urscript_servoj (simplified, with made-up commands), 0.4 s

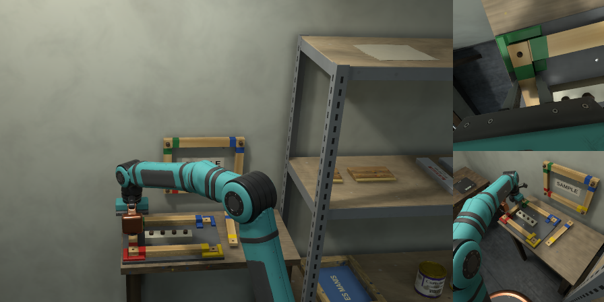R joints -54 18 91 -1 71 -144, 516 610 829, 1 -1 -100, 30 -95 1, 29. Base. Camera -1076 93 1882, 91 11 -40, 15 -99 5
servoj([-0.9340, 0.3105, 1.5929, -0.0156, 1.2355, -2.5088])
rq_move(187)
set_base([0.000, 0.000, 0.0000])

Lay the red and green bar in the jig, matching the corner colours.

servoj([-0.9345, 0.3066, 1.5788, -0.0154, 1.2548, -2.5086])
rq_move(148)
set_base([0.000, 0.000, -0.0002])
